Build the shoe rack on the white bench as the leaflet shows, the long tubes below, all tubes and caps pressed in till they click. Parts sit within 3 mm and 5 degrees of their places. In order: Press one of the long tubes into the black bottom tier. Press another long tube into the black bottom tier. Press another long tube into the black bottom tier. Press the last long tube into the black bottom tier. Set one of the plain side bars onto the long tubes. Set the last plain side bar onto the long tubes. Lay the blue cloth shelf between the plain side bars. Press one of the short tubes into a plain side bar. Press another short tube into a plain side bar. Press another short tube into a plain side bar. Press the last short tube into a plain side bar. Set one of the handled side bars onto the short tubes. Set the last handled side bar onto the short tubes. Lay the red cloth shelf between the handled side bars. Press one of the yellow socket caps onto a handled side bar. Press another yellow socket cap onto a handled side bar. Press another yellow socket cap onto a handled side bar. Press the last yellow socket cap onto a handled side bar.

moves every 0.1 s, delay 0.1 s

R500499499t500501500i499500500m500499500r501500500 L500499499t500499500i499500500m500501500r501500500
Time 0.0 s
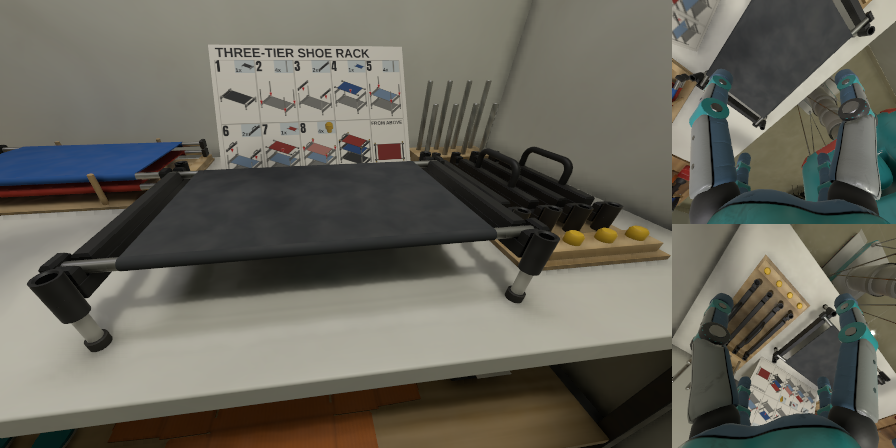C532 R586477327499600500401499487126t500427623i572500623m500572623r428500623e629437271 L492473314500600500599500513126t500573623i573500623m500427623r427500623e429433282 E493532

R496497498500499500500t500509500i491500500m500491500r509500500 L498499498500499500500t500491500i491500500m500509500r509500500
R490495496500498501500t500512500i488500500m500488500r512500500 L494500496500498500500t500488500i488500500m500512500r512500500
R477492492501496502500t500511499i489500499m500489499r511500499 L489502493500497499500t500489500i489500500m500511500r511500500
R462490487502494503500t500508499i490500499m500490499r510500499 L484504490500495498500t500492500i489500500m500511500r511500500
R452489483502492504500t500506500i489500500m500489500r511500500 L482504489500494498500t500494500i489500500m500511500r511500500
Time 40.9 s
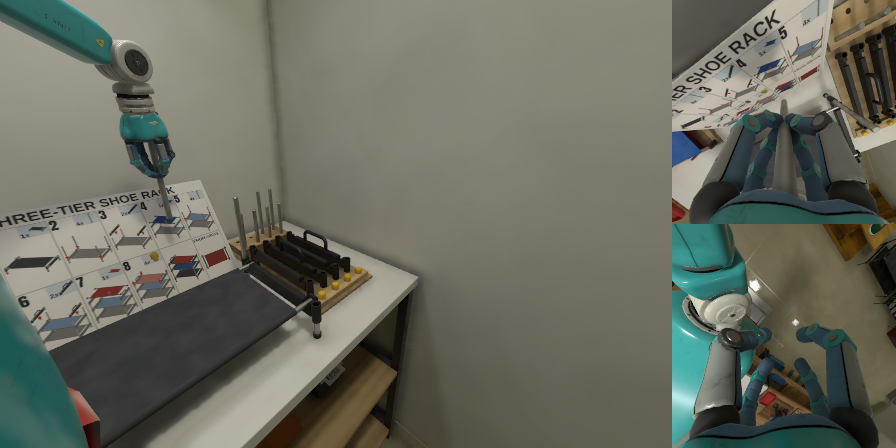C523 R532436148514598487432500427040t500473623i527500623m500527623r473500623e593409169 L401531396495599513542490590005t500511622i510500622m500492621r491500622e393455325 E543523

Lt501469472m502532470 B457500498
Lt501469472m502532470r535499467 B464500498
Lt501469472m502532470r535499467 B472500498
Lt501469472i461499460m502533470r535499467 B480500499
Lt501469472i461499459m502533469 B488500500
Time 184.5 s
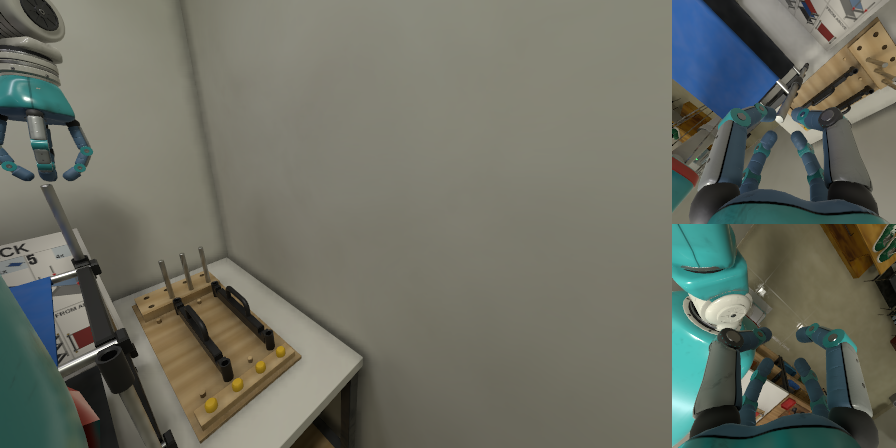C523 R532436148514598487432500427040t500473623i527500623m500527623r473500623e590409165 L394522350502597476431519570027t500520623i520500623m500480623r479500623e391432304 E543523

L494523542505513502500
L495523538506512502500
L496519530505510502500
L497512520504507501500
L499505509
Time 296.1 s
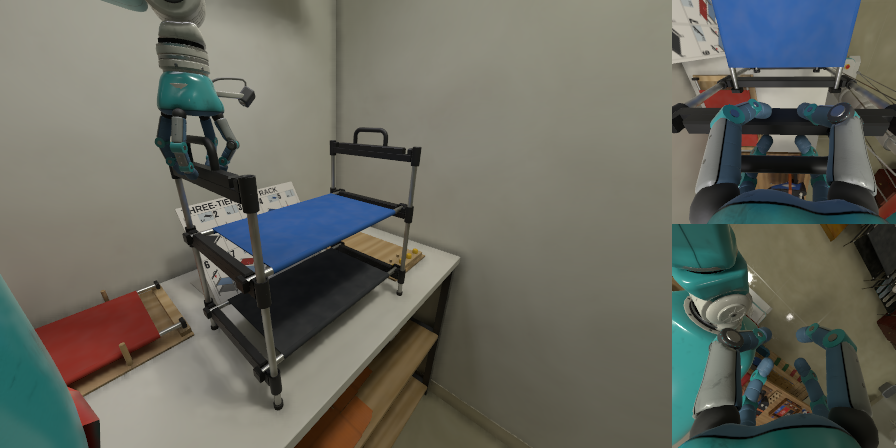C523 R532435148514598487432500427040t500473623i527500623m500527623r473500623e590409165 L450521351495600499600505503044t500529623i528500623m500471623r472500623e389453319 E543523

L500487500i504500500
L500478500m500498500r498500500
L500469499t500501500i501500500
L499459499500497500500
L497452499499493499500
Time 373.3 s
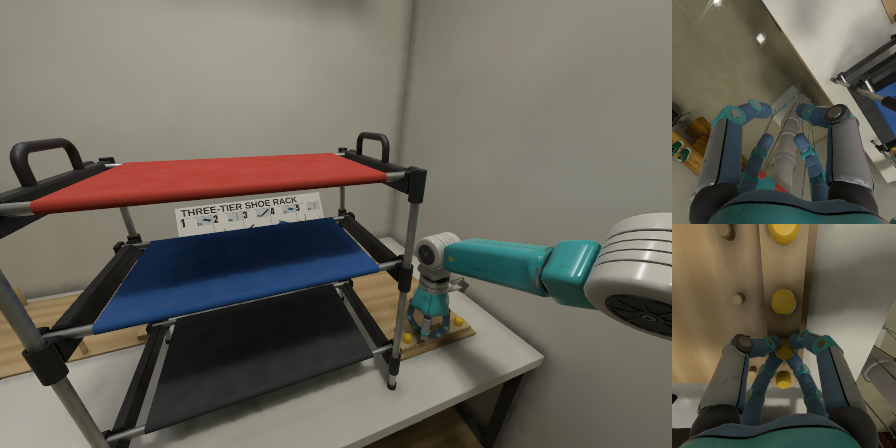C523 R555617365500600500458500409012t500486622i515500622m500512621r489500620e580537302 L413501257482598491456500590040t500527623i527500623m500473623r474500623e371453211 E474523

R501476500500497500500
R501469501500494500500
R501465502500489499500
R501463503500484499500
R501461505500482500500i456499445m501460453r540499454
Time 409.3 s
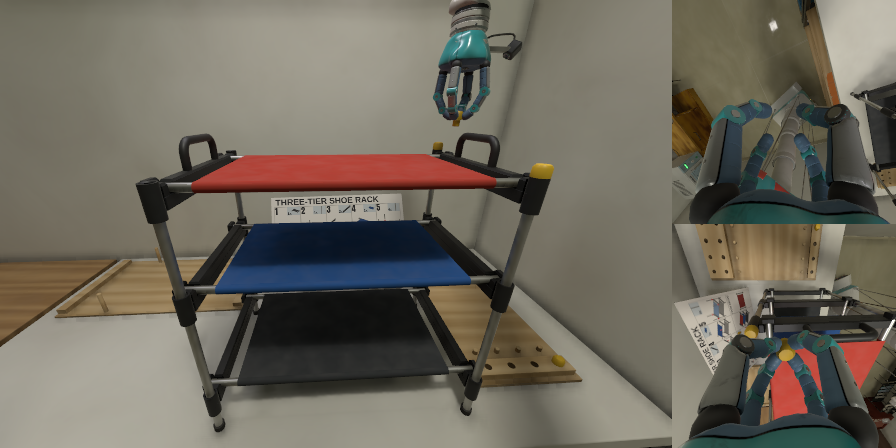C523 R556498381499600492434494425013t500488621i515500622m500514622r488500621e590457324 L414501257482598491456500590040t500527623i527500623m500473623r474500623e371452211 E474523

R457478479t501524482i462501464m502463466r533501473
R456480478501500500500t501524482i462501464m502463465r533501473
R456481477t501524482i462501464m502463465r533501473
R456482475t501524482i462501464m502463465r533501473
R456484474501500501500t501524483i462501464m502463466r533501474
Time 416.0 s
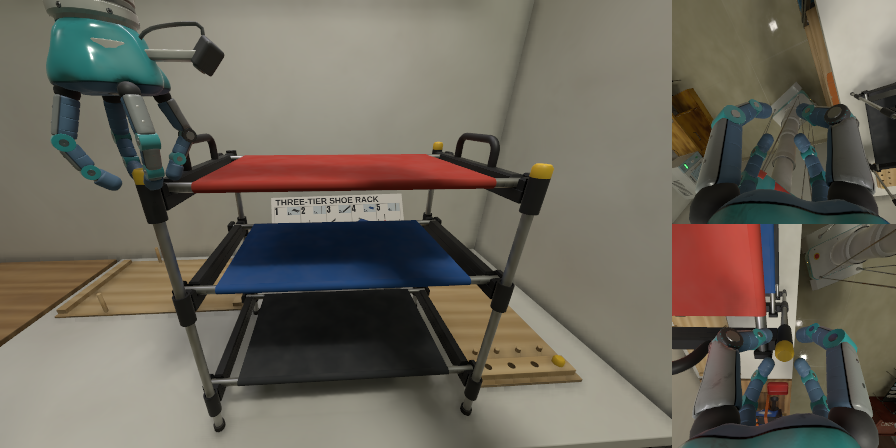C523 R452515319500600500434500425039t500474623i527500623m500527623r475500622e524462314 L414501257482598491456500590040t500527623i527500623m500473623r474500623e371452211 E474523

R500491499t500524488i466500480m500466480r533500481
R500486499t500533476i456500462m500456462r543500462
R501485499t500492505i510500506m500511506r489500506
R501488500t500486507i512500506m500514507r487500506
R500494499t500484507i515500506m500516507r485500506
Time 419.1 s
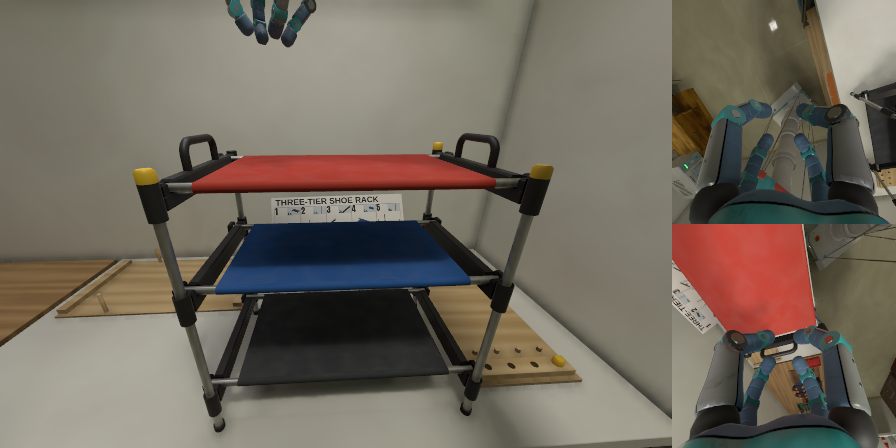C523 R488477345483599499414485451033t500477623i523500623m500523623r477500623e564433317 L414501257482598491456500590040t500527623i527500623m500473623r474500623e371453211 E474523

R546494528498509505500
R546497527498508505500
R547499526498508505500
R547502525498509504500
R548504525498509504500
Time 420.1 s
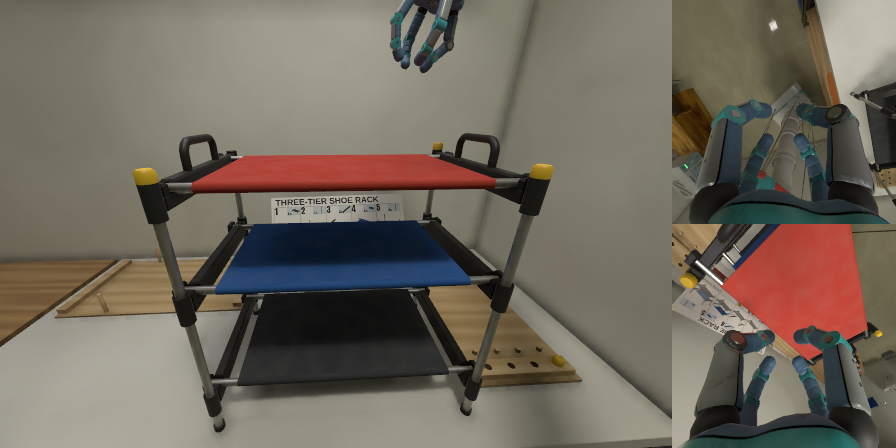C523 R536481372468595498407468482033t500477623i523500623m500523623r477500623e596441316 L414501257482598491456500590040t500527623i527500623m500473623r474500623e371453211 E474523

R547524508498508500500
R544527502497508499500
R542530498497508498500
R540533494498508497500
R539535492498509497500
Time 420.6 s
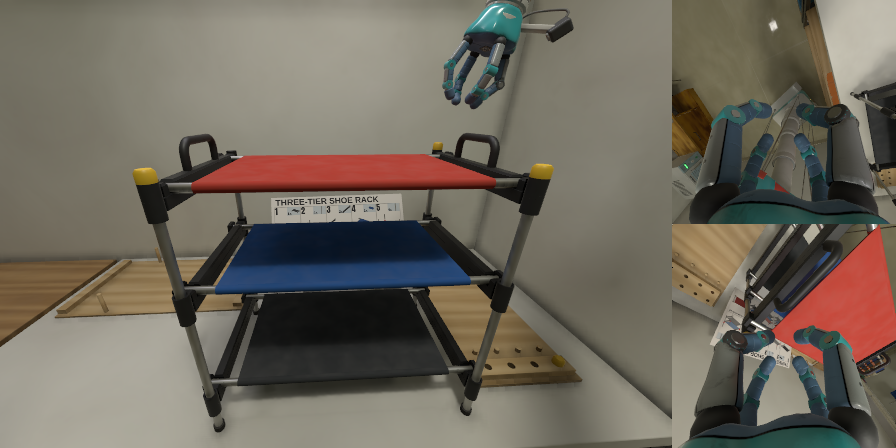C523 R561496375468595499405468498033t500477623i523500623m500523623r477500623e609448312 L414501257482598491456500590040t500527623i527500623m500473623r474500623e371453211 E474523

R537536490498509497500
R535538489498508496500
R533539487498508496500
R532539486498509496500
R531540485498509495500
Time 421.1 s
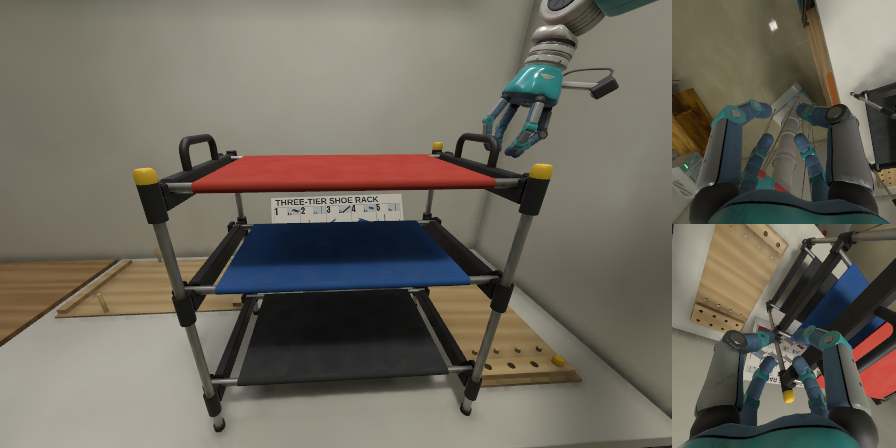C523 R581517370474597499404475515033t500477623i523500623m500523623r477500623e621453305 L414501257482598491456500590040t500527623i527500623m500473623r474500623e371453211 E474523

R529540485498508495500
R529542484498508495500e507505494
R527541484499509495500e505504496
R525542483499509495500
R525544483499508495500
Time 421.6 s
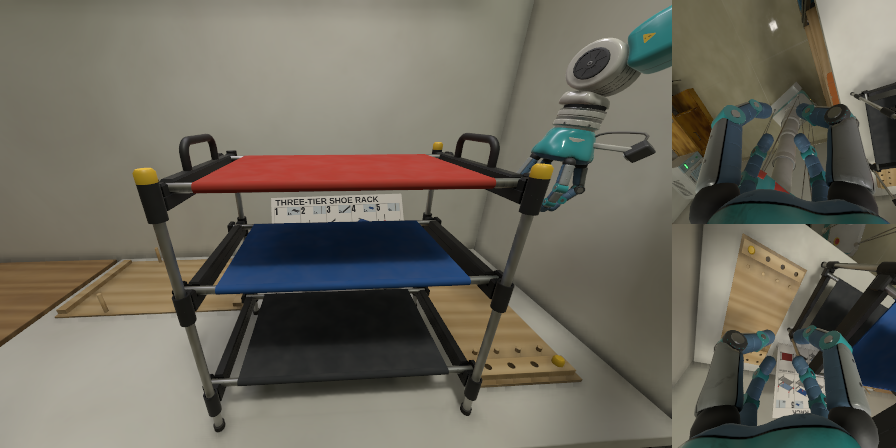C523 R598543361484599500407485533033t500477623i523500623m500523623r477500623e626458301 L414501257482598491456500590040t500527623i527500623m500473623r474500623e371453211 E474523

R524544483500508495500
R522545483500509495500
R520545484499509496500
R519546485500509496500
R518547485500508496500
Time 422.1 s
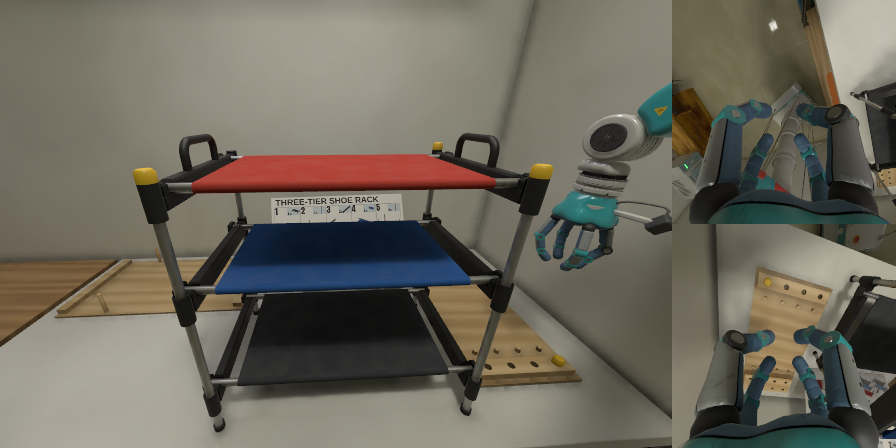C523 R609565353492600500412493547033t500477623i523500623m500523623r477500623e626463303 L414501257482598491456500590040t500527623i527500623m500473623r474500623e371453211 E474523

R516547485500508496500
R514549487500509497500
R511549489500509498500
R508544492500508498500
R505537494500506499500
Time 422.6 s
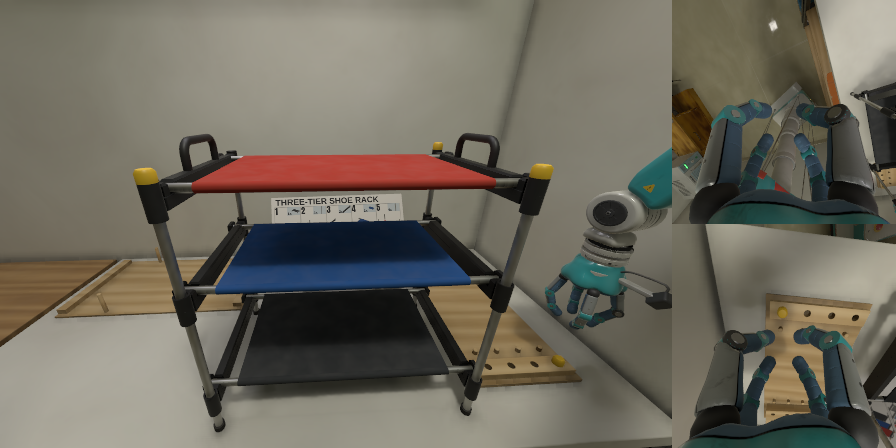C523 R618593346499600500421499561033t500477623i523500623m500523623r477500623e622478309 L414501257482598491456500590040t500527623i527500623m500473623r474500623e371453211 E474523

R502527497501504500500
R501517499501502500500
R500508499
R500503499
hold
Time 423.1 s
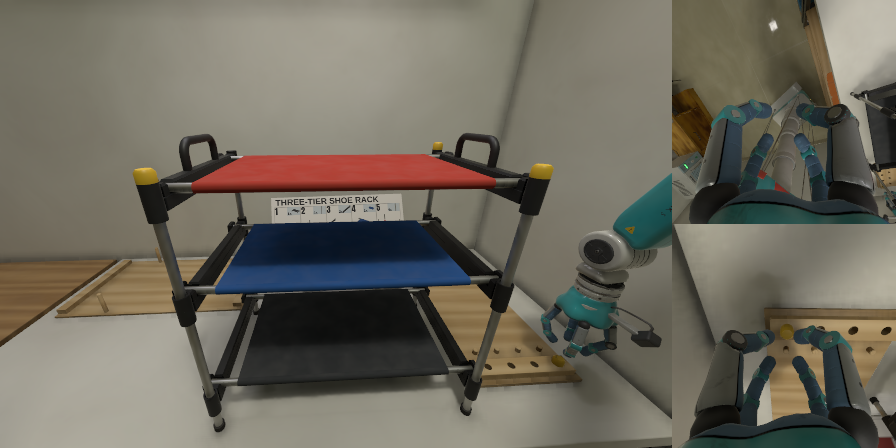C523 R619606345500600500425499567033t500477623i523500623m500523623r477500623e618490311 L414501257482598491456500590040t500527623i527500623m500473623r474500623e371453211 E474523

hold
hold
R499502500
R498506501
R498513501
R498518500499501499500
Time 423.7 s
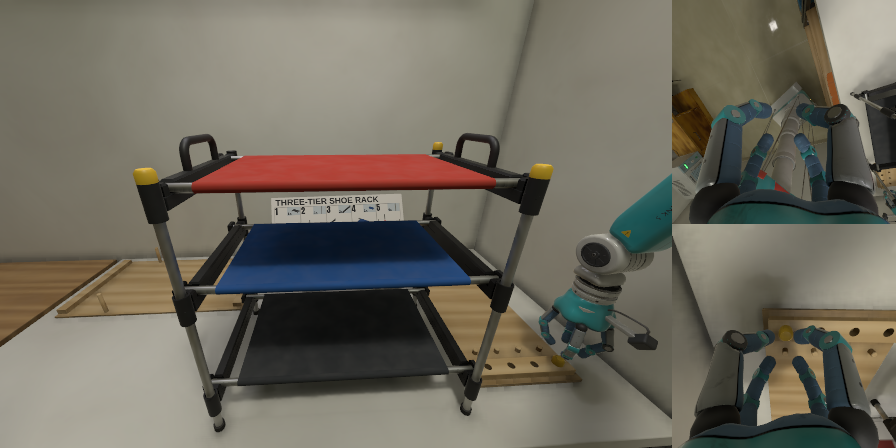C523 R619608346500600500425499567033t500477623i523500623m500523623r477500623e618492311 L414501257482598491456500590040t500527623i527500623m500473623r474500623e371453211 E474523

R499517500
R499514500500500500500
R500510499
R500505499
hold
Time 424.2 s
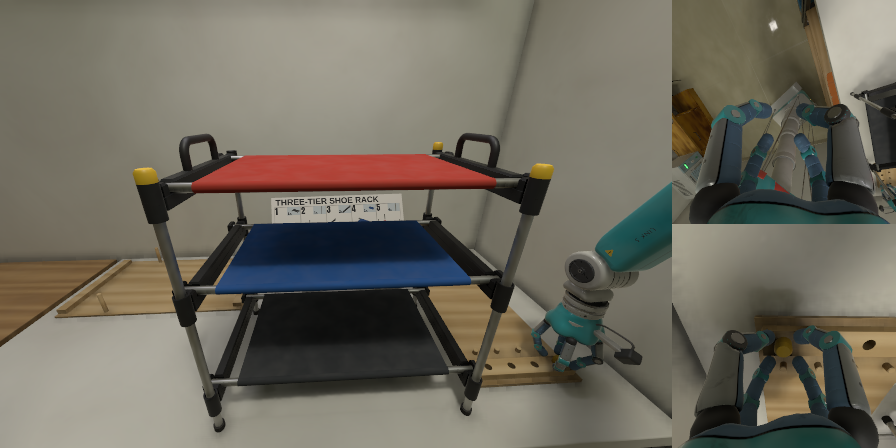C523 R618617346500600499426501567033t500477623i523500623m500523623r477500623e614501311 L414501257482598491456500590040t500527623i527500623m500473623r474500623e371453211 E474523

hold
hold
Rt500509500i492500500m500492500r508500500
Rt500512500i488500500m500489500r512500500
Rt500507500i492500500m500492500r507500500
Rt500516490i477500486m500477486r523500486
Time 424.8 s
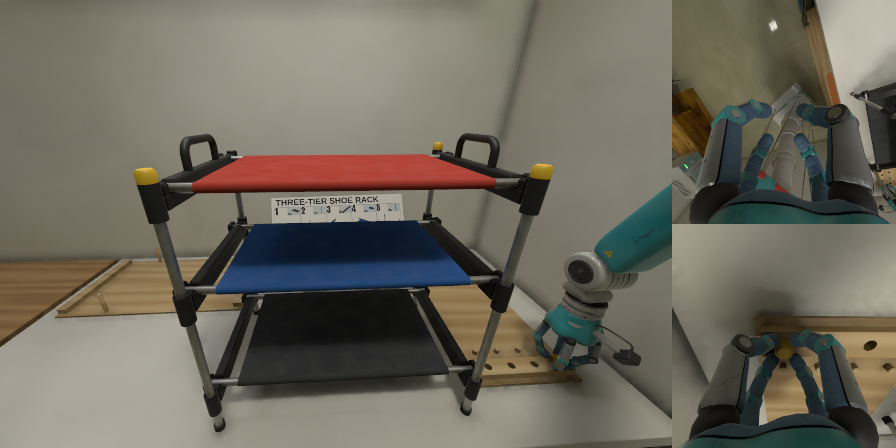C523 R618617346500600500426500567018t500485624i516500624m500516623r484500623e614501311 L414501257482598491456500590040t500527623i527500623m500473623r474500623e371453212 E474523

R500501499t500528476i462500464m500462465r537500465
Rt500532470i459500454m500459454r540500455
Rt500533467i457500448m500457448r541500451
Rt500532469r540500453
Rt500531470r540500454
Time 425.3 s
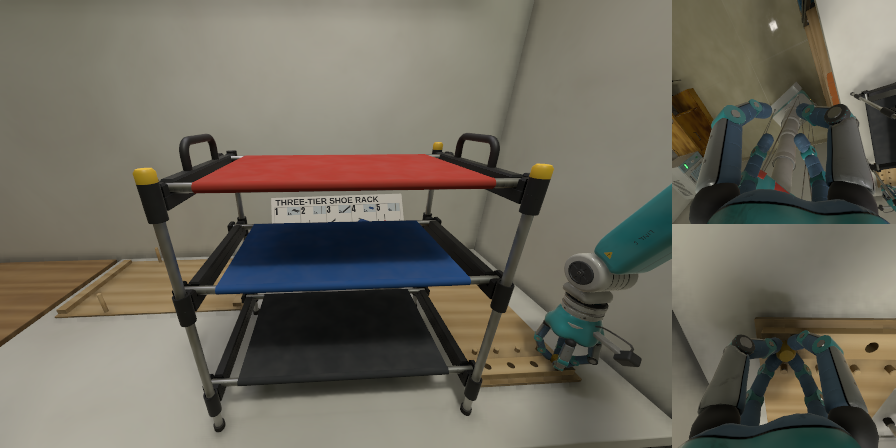C523 R618617346500600500426500567013t500488620i514500622m500514622r488500620e614501311 L414501257482598491456500590040t500527623i527500623m500473623r474500623e371453211 E474523

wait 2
R500492500
R500484500
R501473501
R500464500500499500500
R499454501500498500500
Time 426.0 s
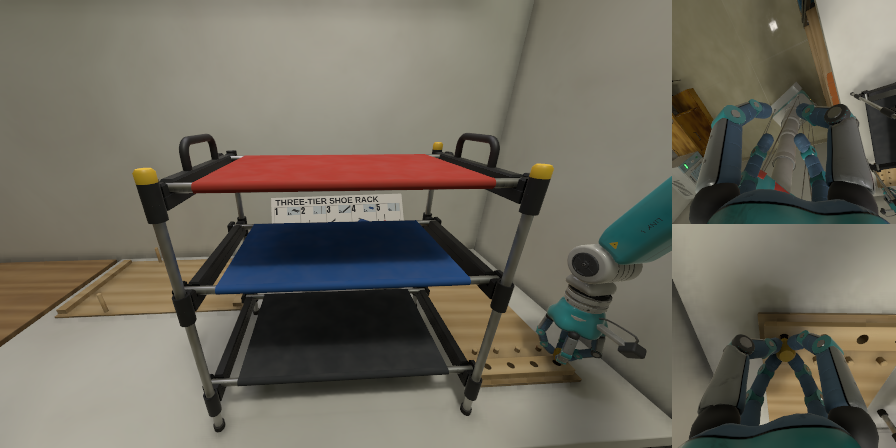C523 R618611346500600500426500567013t500488620i514500622m500514622r488500620e616495312 L414501257482598491456500590040t500527623i527500623m500473623r474500623e371453211 E474523

R498447503500498500500t500531471i457500447m500457447r540500455
R496445504500498500500
R493446505
R491447507499498500500
R489447509
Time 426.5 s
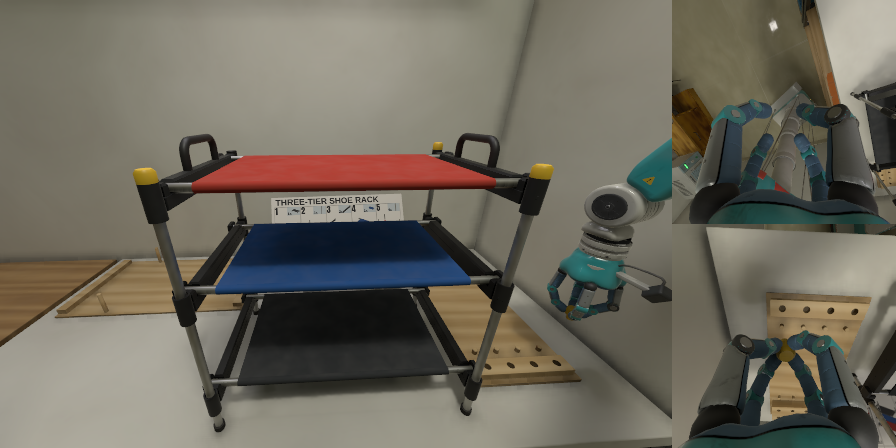C523 R616584348500600500424500564013t500488620i514500622m500514622r488500620e622471308 L414501257482598491456500590040t500527623i527500623m500473623r474500623e371453211 E474523

R487448511500498501500
R485448512500498501500
R484450513499498501500
R482450515t500531472m501457447r540501456
R480452516499499501500
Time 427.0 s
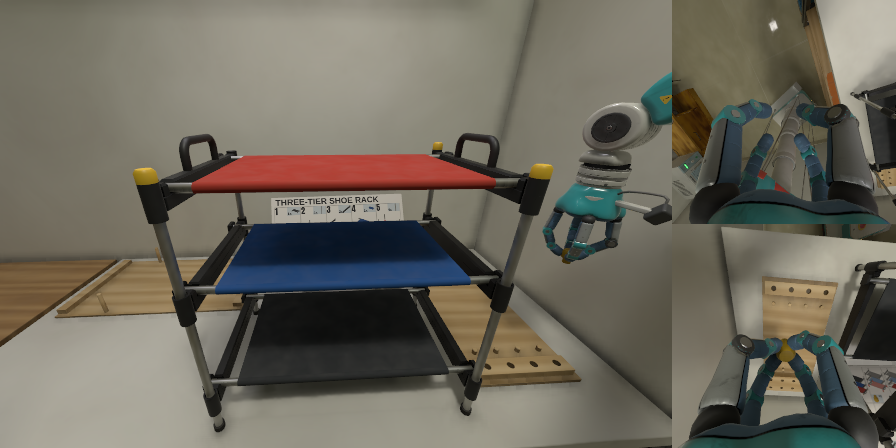C523 R607554354498600499421499561013t500488620i514500622m500514622r488500620e627458300 L414501257482598491456500590040t500527623i527500623m500473623r474500623e371453212 E474523

R478453517499498501500
R477455518499498501500
R475456519500498501500
R474457520500498501500
R473457521499498501500t501531472i457501446m501458446r540501457
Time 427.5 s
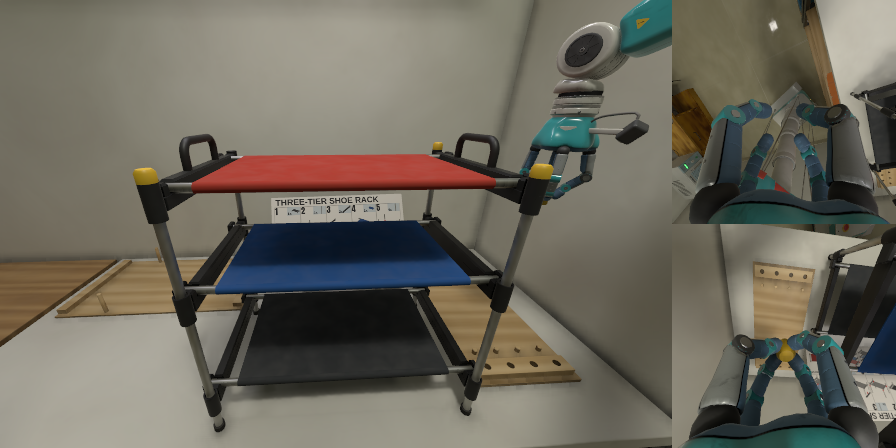C523 R596531363497600498419499558013t500488620i514500622m500514622r488500620e624454302 L414501257482598491456500590040t500527623i527500623m500473623r474500623e371453211 E474523

R472459521499498502500
R470461522499498502500e472489519
R470462523499498501500e467488520
R469463524500498501500
R473470521500499501500
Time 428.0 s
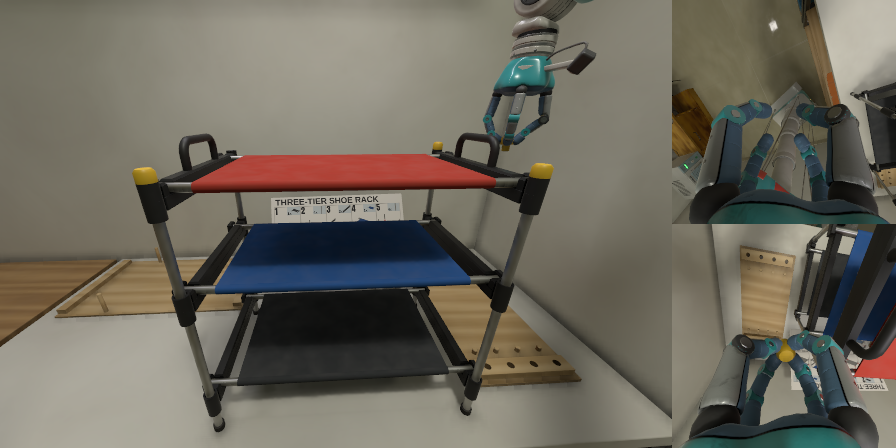C523 R579507377494600496416498555013t500488620i514500622m500514621r488500620e606448314 L414501257482598491456500590040t500527623i527500623m500473623r474500623e371452211 E474523

R480479515500499501500
R489488508t501531473m501458446r540501458
Rt501531473m501458446r540501458
Ri457501445m501458445r539501458
hold
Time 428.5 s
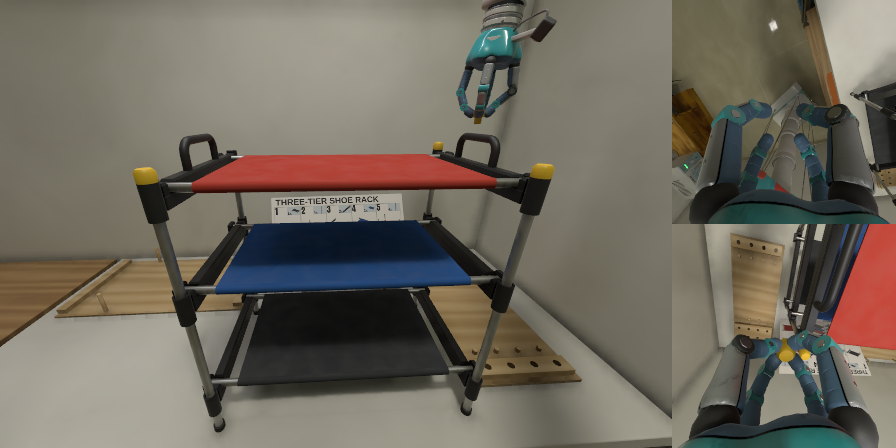C523 R571500383493600495415496553013t500488621i514500622m500514621r488500620e599447318 L414501257482598491456500590040t500527623i527500623m500473623r474500623e371452211 E474523

hold
R500499499
B500500503
B500500512
Rt501530473i457501444m501458445r539501459 B500500526
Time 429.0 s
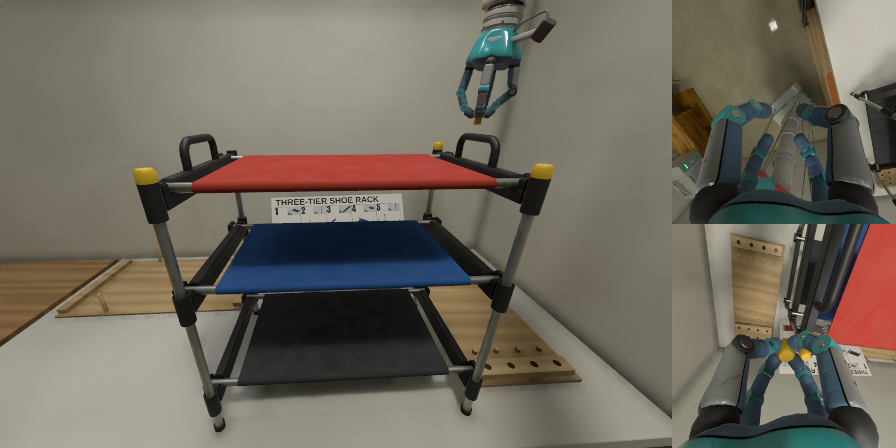C523 R571500383493600495416496553013t500488621i514500622m500514621r488500620e599447317 L414501257482598491456500590040t500527623i527500623m500473623r474500623e371453212 E474523

R499498499t501530473i457501444m501458445r539501459 B499501540
Rt501530473i457501444m501458445r539501459 L499499498 B499502550
R499499499t501530473m501458445r539501459 L499499498 B499503559
R499500501t501530473m501458444r539501459 B499505567
Rt501530473m501458444r539501459 B499507572
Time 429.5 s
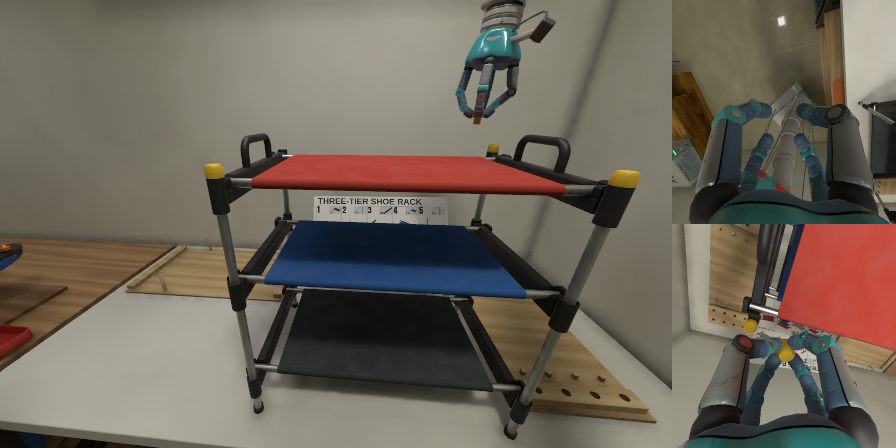C523 R571500383493600495416496553013t500488621i514500621m500514621r488500620e598447318 L413501257482598491456500590040t500527623i527500623m500473623r474500623e371453211 E474523

R499499500t501530473m501458444r539501459 B499509574
Rt501530474m501458445r539501460 B499511573
Rt501530473m501458444r539501460 B499514572
Rt501530473i457501443m501458444r539501460 B500516566
R500499500t501530473m501458444r539501460 B500518558
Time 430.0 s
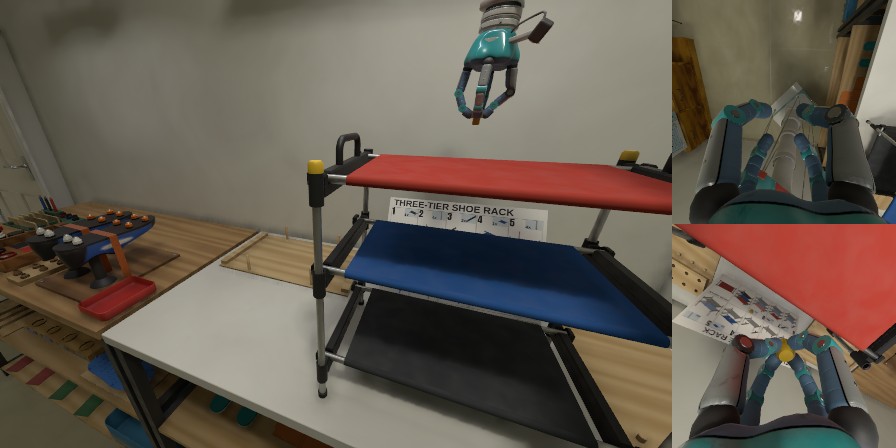C523 R571500383493600495416496553013t500488621i514500621m500514621r488500620e598447318 L413501257482598491456500590040t500527623i527500623m500473623r474500623e371453211 E474523

Rt501530473m501458444r539501460 B500520547
Rt501530473m501458444r539501460 B500522534
R502499499t501530474m501458445r539501461 B500524521
Rt501530474i458501443m501458444r539501461 L500499500 B500525508
R502498498t501530474i458501443m501458444r539501461
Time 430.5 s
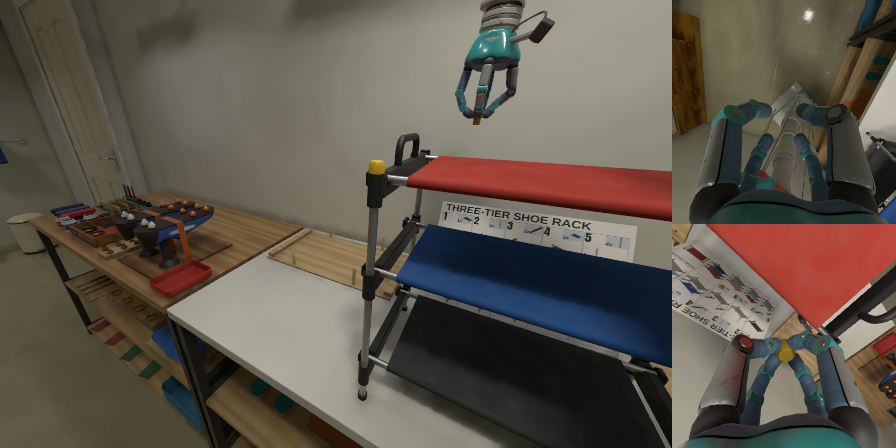C523 R571500383493600495416497553013t500488621i514500621m500514621r488500620e599447317 L413501257483598491456500590040t500527623i527500623m500473623r474500623e372452211 E474523

Rt501530474i458501443m501458444r539501461 L502498498
R502498497t501530474i458501444m502458445r539501461
Rt501530474i458501444m502458445r539501461
Rt501530474i458501444m502458444r539501461
Rt501530474i458501443m502458444r539501461 L500499500
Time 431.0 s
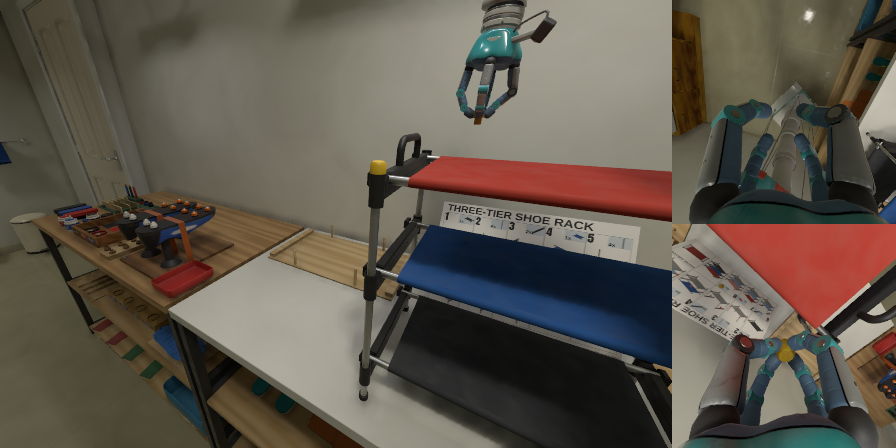C523 R571500383493600495416496553013t500488621i514500621m500514621r488500620e599447317 L413501257482598491456500590040t500527623i527500623m500473623r474500623e371452211 E474523

Rt501530474i458501443m502458444r539501461
Rt501530474i458501443m502458444r539501461
Rt501530474i458501443m502458444r539501461
Rt501530474i458501443m502458444r539501461 B500500500
R493499501t501530474i458501443m502458444r539501462
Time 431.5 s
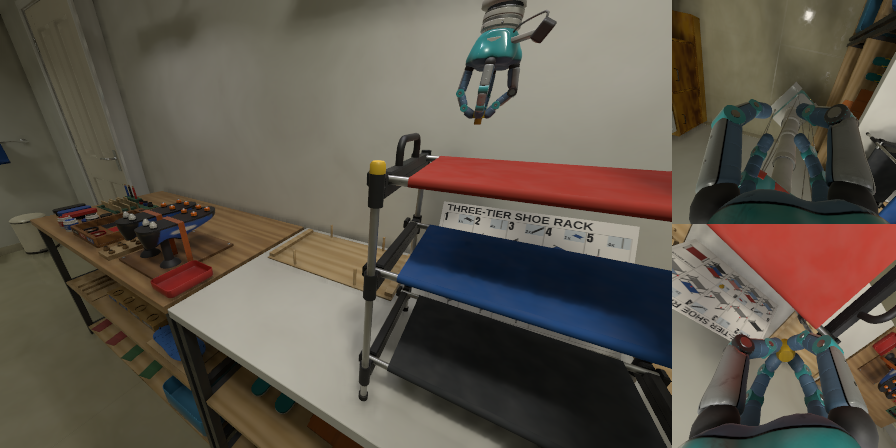C523 R571500383493600495416496553013t500488621i514500621m500514621r488500620e599447318 L413501257482598491456500590040t500527623i527500623m500473623r474500623e371453211 E474523

R483500503501499499500t501530474i458501443m502458444r539501462
R472500505502498497500t501530474i458501443m502458444r539501462
R462498508502497497500t501530474i458501443m502458444r539501462 L500498496
R461500512502498497500t501530475i458501443m502458444r539501462
R466504514502498497500t501530475i458501443m502458444r539501462
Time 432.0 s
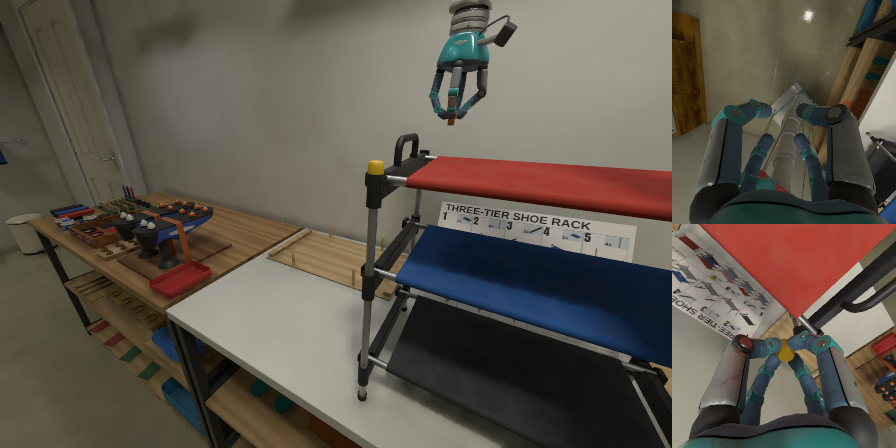C523 R557501386497600497414498551013t500488621i514500621m500514621r488500620e590447321 L413500257482598491456500590040t500527623i527500623m500473623r474500623e371453211 E474523

R477508511502498498500t501530475i458501443m502458444r539501462
R489512504501499499500t501530474i458501443m502458443r539501462
R498512500501500499500t501530474i458501443m502458443r539501462 L502498498
R501510499t501530474i458501443m502458443r539501462
R502507499t501530475i458501443m502458444r539501463 L501499501
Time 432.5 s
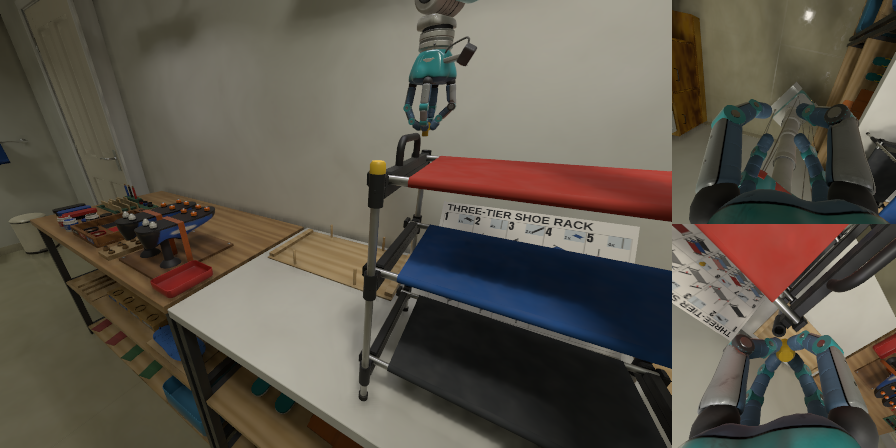C523 R549506391500600500413500549013t500488621i514500621m500514621r488500620e578451325 L413500257482598491456500590040t500527623i527500623m500473623r474500623e371452211 E474523

R502504499t501530475i458501443m502458444r539501463
Rt501530475i458501443m502458444r539501463
R501498499t501530474m502458443r539501462
Rt501530474m502458443r539501462
Rt501530475i458501443m502458443r539501463
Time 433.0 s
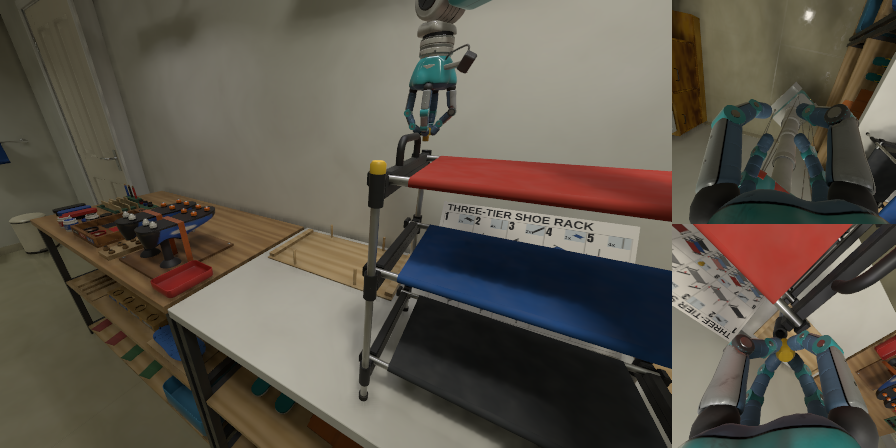C523 R549508390500600500413501549013t500488621i514500621m500514621r488500620e579452325 L414501257482598491456500590040t500527623i527500623m500473623r474500623e371453211 E474523

Rt501530475i458501443m502458443r539502463 L500499499
R503502499t501530475i458501443m502458443r539502463
R506505499t501530475i458501443m502458443r539502463
R506506499t501530475i458501443m502458443r539502463
R503506499t501530475i458501443m502458443r538502463
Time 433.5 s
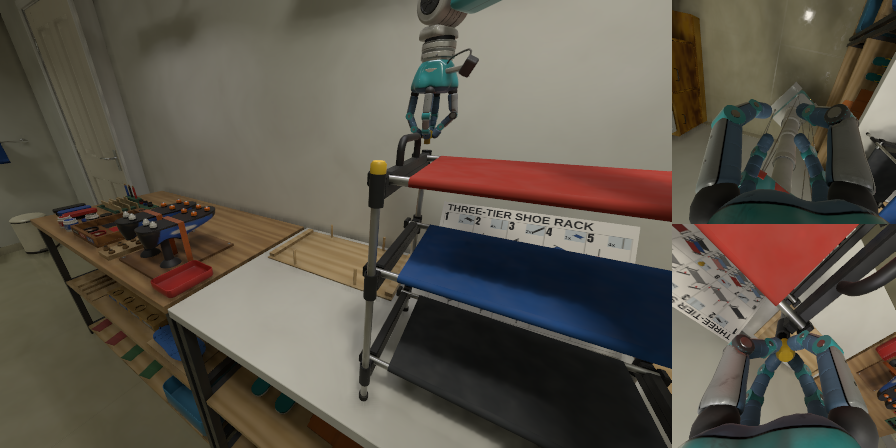C523 R551510391500600500413500549013t500488621i514500621m500514621r488500620e580453325 L413501257482598491456500590040t500527623i527500623m500473623r474500623e371453211 E474523

R500506499t501530475i458501442m502458443r538502463
R500507499t501530475i458501442m502458442r538502463
R500506499t501530475m502458442r538502463
R501504499t501530475i458501443m502458442r538502463
Rt501530475i458501443m502458442r538502463
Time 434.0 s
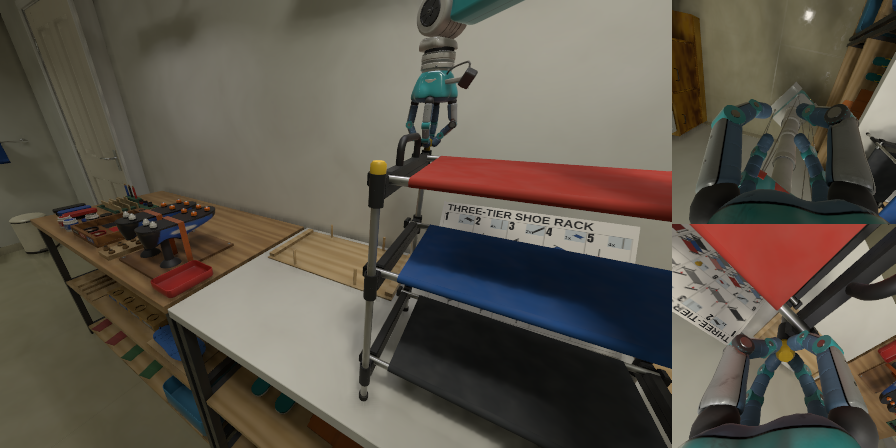C523 R551514391500600500413501549013t500488621i514500621m500514621r488500620e581454326 L413501257482598491456500590040t500527623i527500623m500473623r474500623e371453211 E474523

Rt501530475i458501443m502458442r538502463
Rt501529475i458501443m502458442r538502463
Rt501529475i458501443m502458442r538502463
Rt501529475i458501443m502458442r538502463
Rt501529475i458501443m502459442r538502463
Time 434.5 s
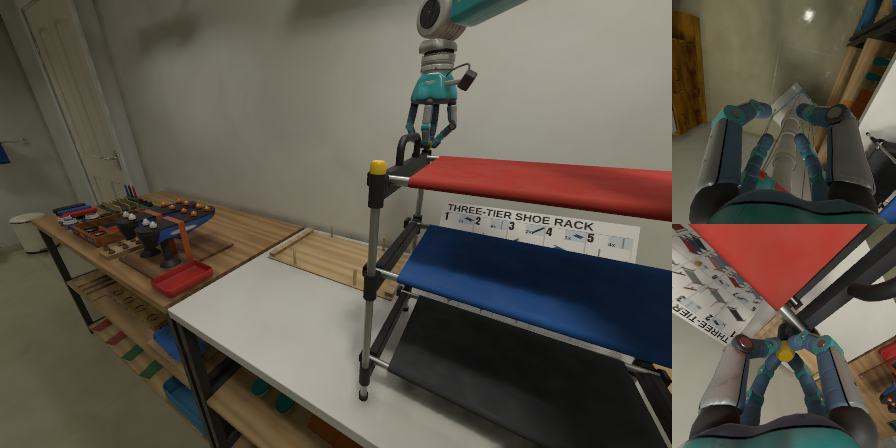C523 R551515391500600500413501549013t500488621i514500621m500514621r488500620e581455326 L413501257482598491456500590040t500527623i527500623m500473623r474500623e371453211 E474523

Rt501529475i458501443m502459442r538502464
Rt501529475i458501443m502459442r538502464
Rt501529475i458501443m502459443r538502464
Rt501529475i458501443m502459443r538502464
Rt501529475i458501443m502459443r538502464
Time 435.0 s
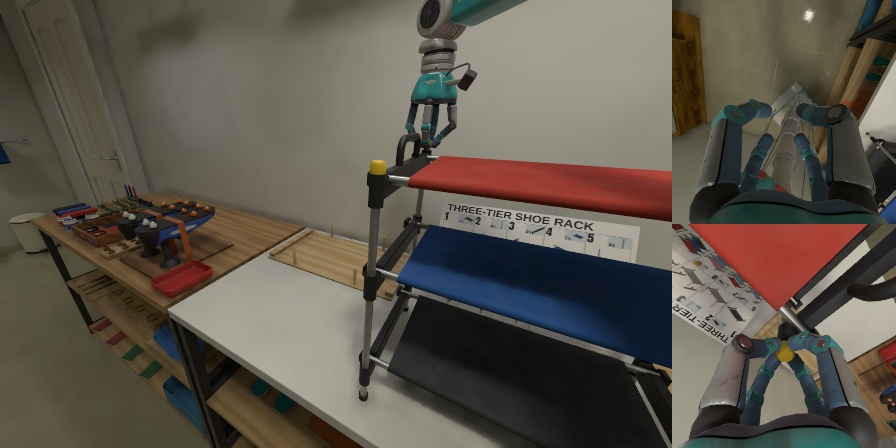C523 R551515391500600500413501549013t500488621i514500621m500514621r488500620e581455326 L413501257482598491456500590040t500527623i527500623m500473623r474500623e371453211 E474523

Rt501529475i458501443m502459443r538502464
R501500498t501529475i458501443m502459443r538502464
R501503498t501529475i458501443m502459443r538502464
R500506498t501529476i458501443m502459443r538502464
R500507499t501529475i458501443m502459443r538502464
